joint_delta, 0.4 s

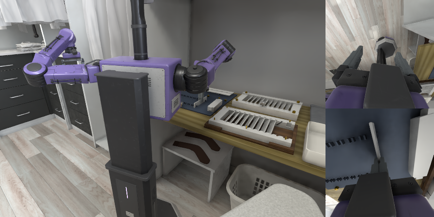R joints 113 19 38 76 -34 -67 71, 588 -175 44, 0 0 -100, -29 -96 0, 5. L joints 89 141 122 125 -5 -154 104, 147 536 290, 0 0 -100, 77 -64 0, 94. Torso joints 805. Base. Camera -672 -415 528, 84 37 -40, 39 -92 -2

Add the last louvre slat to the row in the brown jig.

R523511512511509471512495 L499501501500501500500500 B500500500
